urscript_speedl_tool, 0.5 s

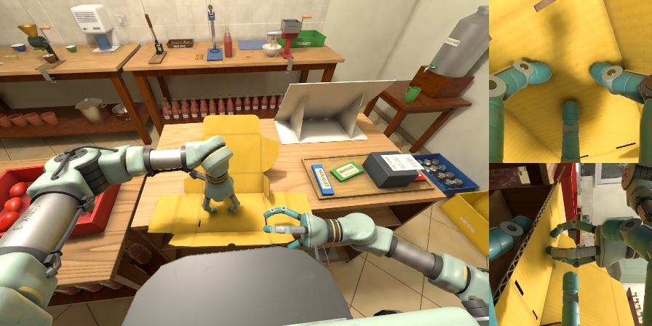R 67 494 215, -99 8 7, -3 -82 57, 71, tips 0 -48 147, 36 21 147, -35 21 146. L -75 548 321, 0 100 0, -8 0 100, 43, tips 0 30 146, 25 -15 146, -26 -15 146. Base. Camera 1415, 0 73 68, 100 0 0

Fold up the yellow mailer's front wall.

speedl(in_tool([-0.071, 0.091, 0.031, 0.50, -0.31, -0.20]), a=5) # right
rq_move(162) # right
set_thumb([0.000, 0.013, -0.002]) # right
set_index([0.000, 0.000, 0.000]) # right
set_middle([0.000, 0.000, 0.000]) # right
speedl(in_tool([0.000, 0.000, 0.000, 0.00, 0.00, 0.00]), a=5) # left
rq_move(147) # left
set_thumb([0.000, 0.000, 0.000]) # left
set_index([0.002, 0.000, 0.002]) # left
set_middle([0.000, -0.002, 0.002]) # left
set_base([0.000, 0.000, 0.000])
